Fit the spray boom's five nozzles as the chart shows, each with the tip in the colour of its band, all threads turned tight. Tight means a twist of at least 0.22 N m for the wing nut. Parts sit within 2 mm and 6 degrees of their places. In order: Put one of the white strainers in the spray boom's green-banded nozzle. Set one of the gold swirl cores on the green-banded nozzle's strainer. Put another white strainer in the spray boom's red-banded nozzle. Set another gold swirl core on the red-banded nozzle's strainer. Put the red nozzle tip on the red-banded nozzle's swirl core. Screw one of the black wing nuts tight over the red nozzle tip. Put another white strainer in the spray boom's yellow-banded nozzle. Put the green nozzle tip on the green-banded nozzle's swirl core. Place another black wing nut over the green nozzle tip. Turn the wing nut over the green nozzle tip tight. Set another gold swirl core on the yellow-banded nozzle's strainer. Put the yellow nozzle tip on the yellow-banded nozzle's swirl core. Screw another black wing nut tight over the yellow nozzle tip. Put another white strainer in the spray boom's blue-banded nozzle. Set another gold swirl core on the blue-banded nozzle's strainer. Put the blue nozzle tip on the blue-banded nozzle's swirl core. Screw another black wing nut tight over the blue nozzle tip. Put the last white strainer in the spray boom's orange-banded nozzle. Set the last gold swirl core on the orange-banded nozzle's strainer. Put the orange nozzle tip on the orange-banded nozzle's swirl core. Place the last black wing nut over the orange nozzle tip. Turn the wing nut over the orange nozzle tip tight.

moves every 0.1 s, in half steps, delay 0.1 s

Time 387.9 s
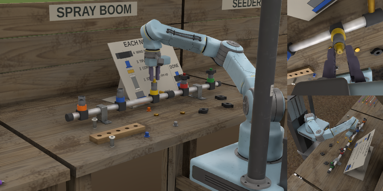C515 R510599698500600500586500551019e586572694

R541474521e540468495
R567486532500498500500e564482499
R583498540498496499500e575504503
R588508544498494499500e582508501
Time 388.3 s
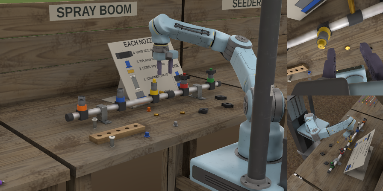C515 R518595702500600501586500551044e595567693

R591512543500494500500e586504496
R593518543500494500500e584514496
R591522543e578526496
R590522544500496500500e578518489
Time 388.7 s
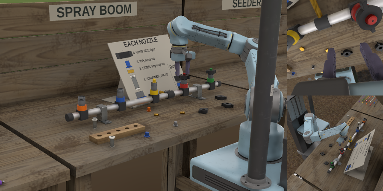C515 R540598713500600500583500555044e613569693

R589522542500494500500
R589526542500494500500
R589530542500494500500
R589534542500494500500e560528485
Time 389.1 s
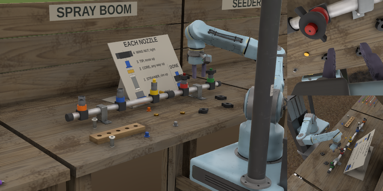C515 R560603722500600500581500558044e628574691

R585538541501494498500
R580546539501494498500
R573552534500496500500
R557556526500496500500e533562490
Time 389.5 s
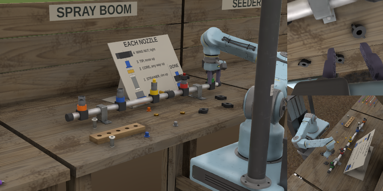C515 R578612730500600500579500562044e641582687

R536554517e518560496
R516544510e506542500
R505528504e503526499
R500516500e501516503
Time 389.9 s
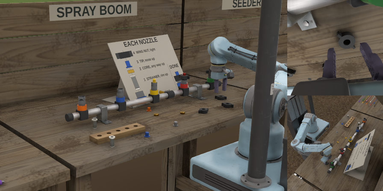C515 R585622733500600500578500563044e646594686

hold
hold
hold
hold
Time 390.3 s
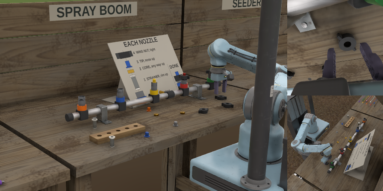C515 R585624733500600500578500563044e646596686

hold
R506510502
R509520503
R508526503
R504524501
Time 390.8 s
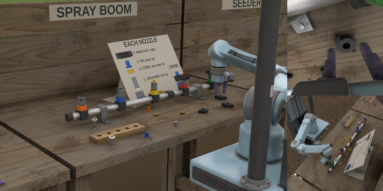C515 R586626734500600500578500563044e646598686

R504518501
R504514501
hold
hold
